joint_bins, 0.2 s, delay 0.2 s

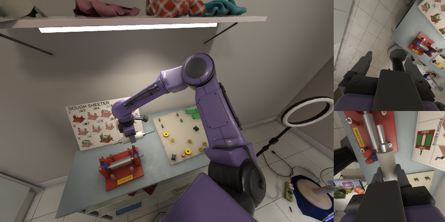R joints 133 24 35 101 -33 -65 -7, 507 -160 195, 0 0 -100, 94 -34 0, 38. L joints 154 17 15 67 14 -111 42, 550 301 475, 0 0 -100, 0 -100 0, 94. Torso joints 795. Base. Head -42 42. Camera 113 -57 717, 55 -50 -67, -67 -74 0

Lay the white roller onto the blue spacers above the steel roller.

122 112 132 120 131 133 134 76 128 128 128 128 128 128 128 255 128 128 128 128 128 128
